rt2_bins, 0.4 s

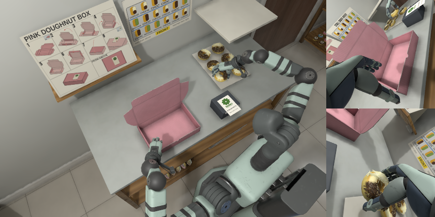R 515 -307 917, 8 6 -99, 79 60 11, 73, tips 11 -4 104, 17 81 105, 3 82 105, -11 81 102. L 390 256 963, 13 -13 -98, -70 69 -18, 79, tips 13 7 104, 18 -84 106, 3 -85 106, -11 -86 102. Base. Camera 57 428 1987, 42 -28 -86, -65 -76 -7

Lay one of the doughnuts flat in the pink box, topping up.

0 111 201 132 128 127 133 33 128 128 128 128 128 128 128 128 128 128 128 128 128 128 128 128 128 128 8 128 128 128 128 128 128 128 128 128 128 128 128 128 128 128
